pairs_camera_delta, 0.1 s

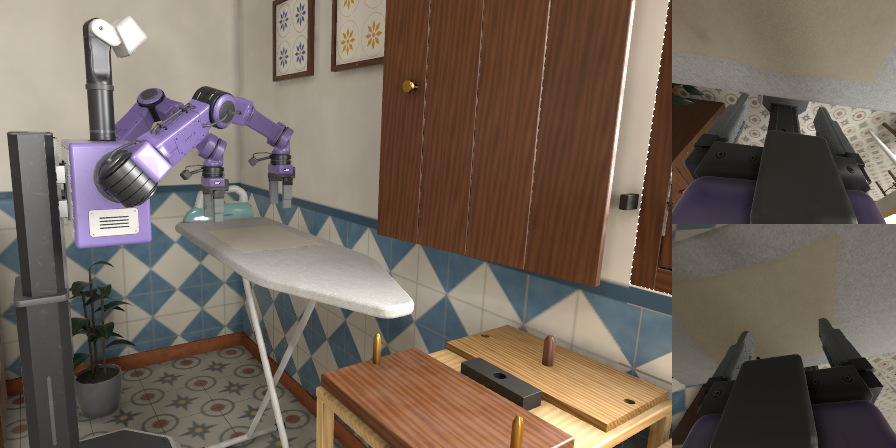R -180 -71 1588, -2 98 18, 49 17 -85, 94. L -383 -26 1535, -2 98 18, 50 17 -85, 94. Base. Camera 476, 2 -98 -19

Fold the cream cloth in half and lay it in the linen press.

R: position x=-1 y=-1 z=-2 rotation rx=+0.1 ry=+0.0 rz=-0.1 | L: position x=-2 y=-1 z=-1 rotation rx=+0.1 ry=+0.0 rz=-0.1 | base forward=+36 left=+0 turn_left=+1.2
